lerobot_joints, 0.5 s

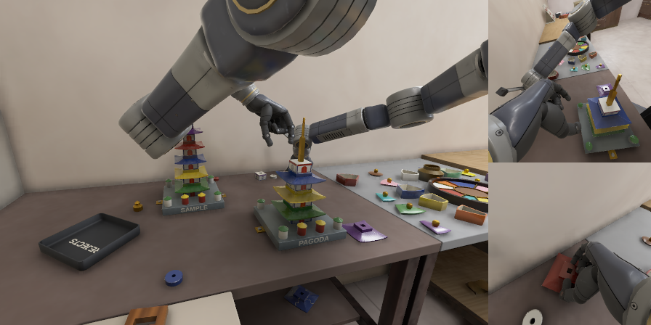R joints 7 65 -94 37 29 -56 125, 720 -138 8, 36 22 -91, 52 -86 0, 19, tips 17 22 106, 17 69 107, 6 44 73, -10 40 65, -21 39 59. L joints 29 63 -60 77 96 -93 -27, 452 48 208, -41 -9 -91, -20 98 0, 34, tips 15 -13 124, 16 -80 125, 6 -43 73, -10 -40 62, -22 -40 57. Torso joints 562. Camera -125 319 334, 92 -27 -29, -28 -96 1
{"right_j1.pos": 7.3, "right_j2.pos": 65.2, "right_j3.pos": -94.0, "right_j4.pos": 37.5, "right_j5.pos": 29.1, "right_j6.pos": -55.9, "right_j7.pos": 124.7, "right_grip.pos": 20, "right_thumb_x.pos": 16.8, "right_thumb_y.pos": 22.2, "right_thumb_z.pos": 106.0, "right_index_x.pos": 17.2, "right_index_y.pos": 69.3, "right_index_z.pos": 106.6, "right_middle_x.pos": 6.4, "right_middle_y.pos": 43.5, "right_middle_z.pos": 72.9, "right_ring_x.pos": -9.8, "right_ring_y.pos": 40.2, "right_ring_z.pos": 65.2, "right_little_x.pos": -21.3, "right_little_y.pos": 38.9, "right_little_z.pos": 58.7, "left_j1.pos": 28.5, "left_j2.pos": 63.4, "left_j3.pos": -59.6, "left_j4.pos": 76.6, "left_j5.pos": 96.4, "left_j6.pos": -93.1, "left_j7.pos": -27.2, "left_grip.pos": 35, "left_thumb_x.pos": 15.0, "left_thumb_y.pos": -13.2, "left_thumb_z.pos": 124.2, "left_index_x.pos": 15.6, "left_index_y.pos": -80.3, "left_index_z.pos": 125.4, "left_middle_x.pos": 6.3, "left_middle_y.pos": -43.3, "left_middle_z.pos": 73.2, "left_ring_x.pos": -9.6, "left_ring_y.pos": -40.3, "left_ring_z.pos": 62.4, "left_little_x.pos": -22.1, "left_little_y.pos": -39.9, "left_little_z.pos": 56.8, "t1.pos": 562.1}

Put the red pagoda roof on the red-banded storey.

{"right_j1.pos": 7.3, "right_j2.pos": 65.3, "right_j3.pos": -94.0, "right_j4.pos": 37.5, "right_j5.pos": 29.1, "right_j6.pos": -55.9, "right_j7.pos": 124.7, "right_grip.pos": 4, "right_thumb_x.pos": 17.6, "right_thumb_y.pos": 34.3, "right_thumb_z.pos": 103.2, "right_index_x.pos": 19.4, "right_index_y.pos": 57.2, "right_index_z.pos": 102.7, "right_middle_x.pos": 6.4, "right_middle_y.pos": 43.6, "right_middle_z.pos": 67.2, "right_ring_x.pos": -9.7, "right_ring_y.pos": 40.1, "right_ring_z.pos": 59.5, "right_little_x.pos": -20.2, "right_little_y.pos": 39.9, "right_little_z.pos": 54.3, "left_j1.pos": 29.3, "left_j2.pos": 65.0, "left_j3.pos": -56.4, "left_j4.pos": 69.5, "left_j5.pos": 90.3, "left_j6.pos": -85.2, "left_j7.pos": -19.6, "left_grip.pos": 35, "left_thumb_x.pos": 14.6, "left_thumb_y.pos": -13.5, "left_thumb_z.pos": 124.2, "left_index_x.pos": 15.6, "left_index_y.pos": -80.4, "left_index_z.pos": 125.4, "left_middle_x.pos": 6.3, "left_middle_y.pos": -43.5, "left_middle_z.pos": 74.6, "left_ring_x.pos": -9.6, "left_ring_y.pos": -40.4, "left_ring_z.pos": 64.9, "left_little_x.pos": -21.6, "left_little_y.pos": -39.9, "left_little_z.pos": 58.6, "t1.pos": 562.0}
